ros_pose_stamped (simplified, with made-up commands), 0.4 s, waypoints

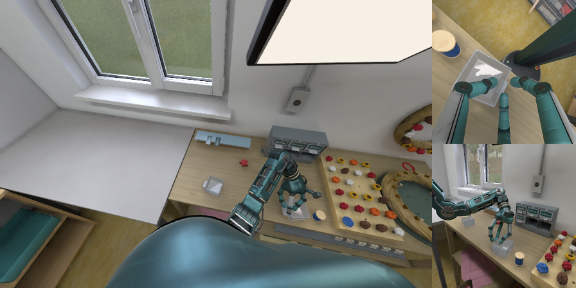R 174 -387 52, -53 18 -83, 32 95 1, 28, tips 0 -22 152, 19 11 153, -19 11 153. Base. Camera 101 -25 732, 59 -21 -78, -33 -94 0
pose: {position: {x: 0.1745, y: -0.3874, z: 0.0524}, orientation: {x: -0.153, y: -0.944, z: -0.050, w: 0.288}}
gripper: {position: 0.0278}
thumb: {thumb_x: 0.0000, thumb_y: -0.0222, thumb_z: 0.1524}
index: {index_x: 0.0192, index_y: 0.0111, index_z: 0.1529}
middle: {middle_x: -0.0193, middle_y: 0.0111, middle_z: 0.1527}
base: {forward: 0.0000, left: 0.0000, turn_left: 0.000}

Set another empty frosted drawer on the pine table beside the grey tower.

pose: {position: {x: 0.1733, y: -0.3872, z: 0.0482}, orientation: {x: -0.154, y: -0.944, z: -0.050, w: 0.287}}
gripper: {position: 0.0214}
thumb: {thumb_x: 0.0000, thumb_y: -0.0172, thumb_z: 0.1524}
index: {index_x: 0.0142, index_y: 0.0081, index_z: 0.1530}
middle: {middle_x: -0.0143, middle_y: 0.0081, middle_z: 0.1527}
base: {forward: -0.0002, left: 0.0000, turn_left: -0.001}
